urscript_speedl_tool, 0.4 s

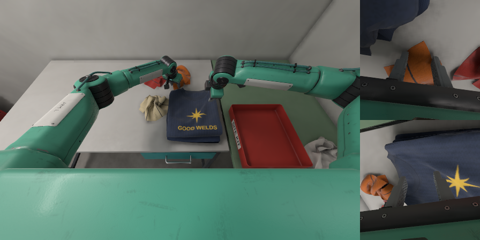R 152 491 455, -1 94 34, 1 34 -94, 48. L -31 626 665, 15 94 31, -90 1 43, 42. Base. Head 0 58. Camera 1453, 0 85 53, 100 0 0

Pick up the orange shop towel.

speedl(in_tool([0.000, 0.000, 0.000, 0.00, 0.00, 0.00]), a=5) # right
rq_move(143) # right
speedl(in_tool([0.010, -0.004, 0.037, 0.00, 0.00, 0.00]), a=5) # left
rq_move(158) # left
set_base([0.000, 0.000, 0.000])
set_head([0.00, 0.00])
